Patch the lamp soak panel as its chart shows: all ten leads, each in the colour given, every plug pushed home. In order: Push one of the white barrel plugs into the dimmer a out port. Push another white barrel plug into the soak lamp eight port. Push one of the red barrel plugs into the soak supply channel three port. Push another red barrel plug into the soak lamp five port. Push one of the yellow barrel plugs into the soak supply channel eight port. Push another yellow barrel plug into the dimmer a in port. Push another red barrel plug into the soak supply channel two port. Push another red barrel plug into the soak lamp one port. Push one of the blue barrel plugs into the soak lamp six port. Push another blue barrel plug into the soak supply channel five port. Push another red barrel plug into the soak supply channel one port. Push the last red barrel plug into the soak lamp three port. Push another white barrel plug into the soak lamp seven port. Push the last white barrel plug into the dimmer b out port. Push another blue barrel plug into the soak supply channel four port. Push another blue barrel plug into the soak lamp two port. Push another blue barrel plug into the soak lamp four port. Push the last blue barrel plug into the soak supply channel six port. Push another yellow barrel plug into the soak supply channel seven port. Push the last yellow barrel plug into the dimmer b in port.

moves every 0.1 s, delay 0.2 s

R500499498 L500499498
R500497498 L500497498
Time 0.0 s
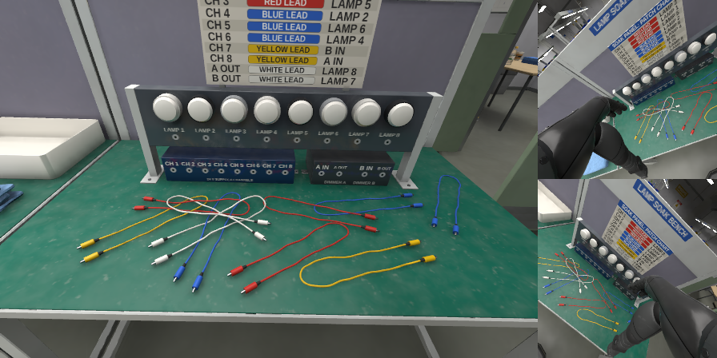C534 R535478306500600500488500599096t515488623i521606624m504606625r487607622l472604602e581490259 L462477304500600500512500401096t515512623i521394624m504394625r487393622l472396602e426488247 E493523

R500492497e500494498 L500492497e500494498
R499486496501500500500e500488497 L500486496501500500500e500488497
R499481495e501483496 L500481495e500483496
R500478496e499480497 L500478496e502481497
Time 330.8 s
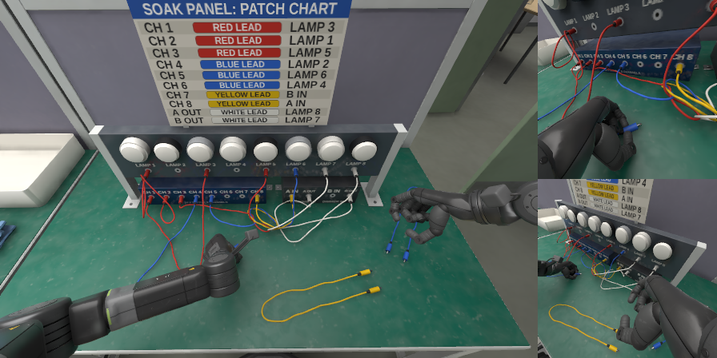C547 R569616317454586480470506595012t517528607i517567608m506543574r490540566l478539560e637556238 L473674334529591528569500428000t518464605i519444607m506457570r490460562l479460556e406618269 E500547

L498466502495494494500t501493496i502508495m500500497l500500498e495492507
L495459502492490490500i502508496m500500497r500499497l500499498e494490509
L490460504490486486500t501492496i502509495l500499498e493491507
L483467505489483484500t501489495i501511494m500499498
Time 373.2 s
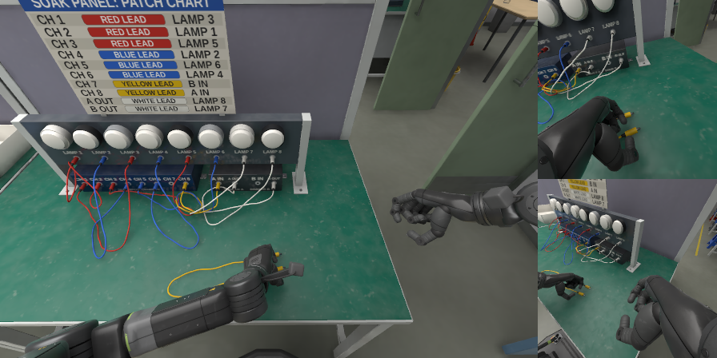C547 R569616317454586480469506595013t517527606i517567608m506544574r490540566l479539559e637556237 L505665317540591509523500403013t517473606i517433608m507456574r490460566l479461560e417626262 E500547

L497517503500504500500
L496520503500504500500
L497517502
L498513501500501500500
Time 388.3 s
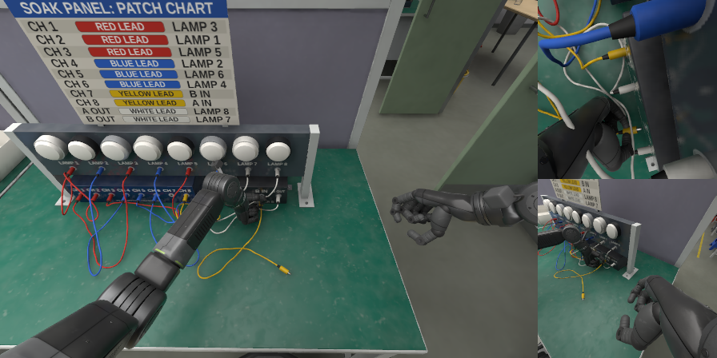C547 R569616317454586480469506595013t517527606i517567608m506544574r490540566l479539559e636556237 L495663369579546540547412510000t514465606i519445609m507454563r490457556l478458551e437621279 E500547

L501501487508505500500
L501501491507504500500
hold
hold
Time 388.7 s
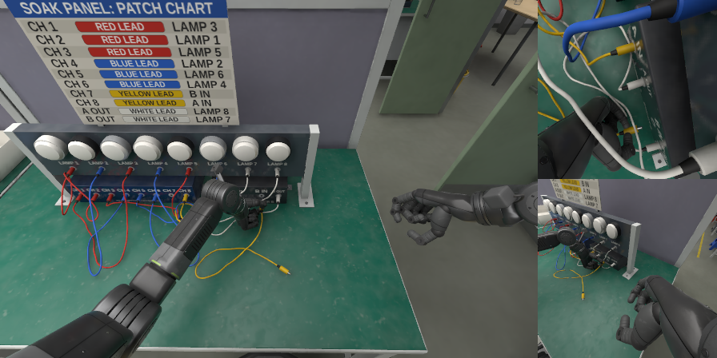C547 R569616317454586480469506595013t517527606i517567608m506544574r490540566l479539559e636556237 L495664364580544540547412503001t516466607i519445609m507454562r490457555l478458550e435624275 E500547

hold
L499498492
L498495484500500501500
L498491475500501502500
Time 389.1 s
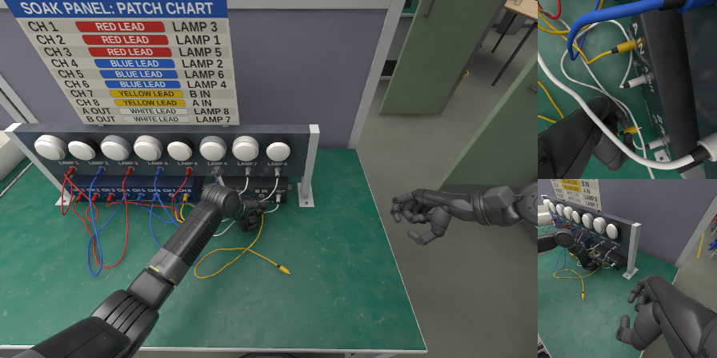C547 R569616317454586480469506595013t517527606i517567608m506544574r490540566l479539559e636556237 L496664363581543540547412499001t516466607i519445609m507454562r490457555l478458551e434625273 E500547

L498486470501502504500
L496476462501505510500t503487493i502512492m500501501e485503488
L492467458501508516500t503485492i503514491e482499495
L484465459502510521500t503483490i503515489e480494502
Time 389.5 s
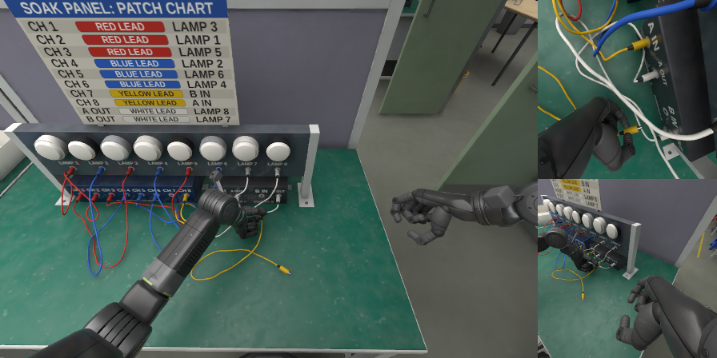C547 R569616317454586480469506595013t517527606i517567608m506544574r490540566l479539559e637556237 L495661355580545539550413499001t516466607i519445609m507454562r490457555l478458551e431627268 E500547

L473469461503511524500t503481489i503517488
L461478465503511525500t504479488i504519487
L451487467504511524500t504477486i505520485
L447496469504511522500e454487487
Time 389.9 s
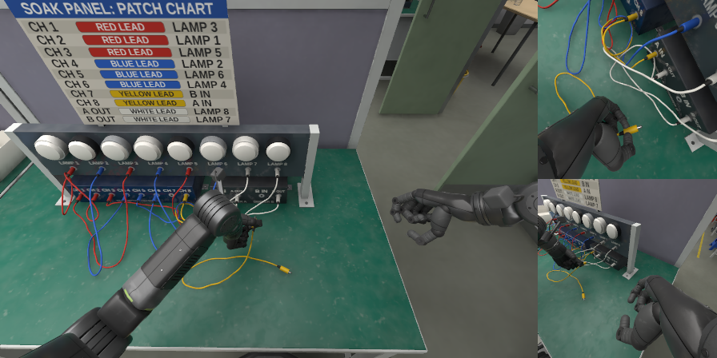C547 R569616317454586480469506595013t517527606i517567608m506544574r490540566l479539559e636556237 L489649338569565532571430489000t516466607i519445609m507455563r490457555l478458551e422626266 E500547

L445502469505511520500t504478486e450484480
L446509469506510520500e450482474
L449516468507510520500e454480469
L454526469508510520500t504480488i505519487e460480466
